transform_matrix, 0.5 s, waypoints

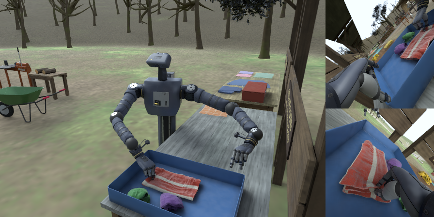R 675 55 829, 9 15 -98, 50 85 18, 0, tips 15 35 125, 16 55 126, 6 44 74, -10 40 66, -21 39 60. L 653 511 942, 47 -19 -86, -65 58 -49, 62, tips 15 6 124, 15 -99 125, 6 -43 74, -10 -40 66, -22 -39 59. Base. Camera 1658 340 1616, -92 -20 -34, -20 98 -2
right matrix: -0.858 0.505 0.094 0.675 0.513 0.845 0.149 0.055 -0.004 0.176 -0.984 0.829; gripper: 0.000; thumb: 0.015 0.035 0.125; index: 0.016 0.055 0.126; middle: 0.006 0.044 0.074; ring: -0.010 0.040 0.066; little: -0.021 0.039 0.060
left matrix: -0.589 -0.655 0.473 0.653 -0.794 0.579 -0.187 0.511 -0.151 -0.486 -0.861 0.942; gripper: 0.062; thumb: 0.015 0.006 0.124; index: 0.015 -0.099 0.125; middle: 0.006 -0.043 0.074; ring: -0.010 -0.040 0.066; little: -0.022 -0.039 0.059
base: 0.000 0.000 0.000

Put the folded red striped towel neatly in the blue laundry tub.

right matrix: -0.858 0.505 0.094 0.677 0.514 0.844 0.152 0.059 -0.003 0.179 -0.984 0.828; gripper: 0.001; thumb: 0.020 0.076 0.103; index: 0.025 0.014 0.101; middle: 0.006 0.044 0.070; ring: -0.010 0.040 0.062; little: -0.020 0.040 0.056
left middle: 0.006 -0.044 0.074; ring: -0.010 -0.040 0.065; little: -0.021 -0.039 0.059
base: 0.000 0.000 -0.001
